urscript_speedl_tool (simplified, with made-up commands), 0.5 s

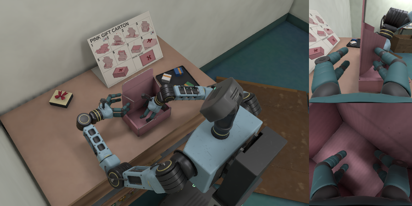R -24 1245 888, -47 88 10, 20 0 98, 62, tips 19 -39 131, 19 39 131, -19 39 131, -19 -39 131. L -141 1131 868, 77 12 63, 64 -1 -77, 58, tips 18 39 131, 19 -36 131, -19 -35 131, -19 40 131. Base. Camera 2072, 1 79 61, 100 -2 0

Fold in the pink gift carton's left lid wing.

right: speedl(in_tool([0.000, 0.000, 0.000, 0.00, 0.00, 0.00]), a=5)
right: rq_move(113)
right: set_thumb([0.000, 0.000, 0.000])
right: set_index([0.000, 0.000, 0.000])
right: set_middle([0.000, -0.002, -0.002])
right: set_ring([0.000, 0.000, 0.000])
left: speedl(in_tool([0.000, 0.000, 0.000, 0.00, 0.00, 0.00]), a=5)
left: rq_move(123)
left: set_thumb([0.000, -0.003, 0.001])
left: set_index([0.000, 0.000, 0.000])
left: set_middle([0.000, 0.000, 0.000])
left: set_ring([0.000, -0.002, 0.000])
set_base([0.000, 0.000, 0.000])
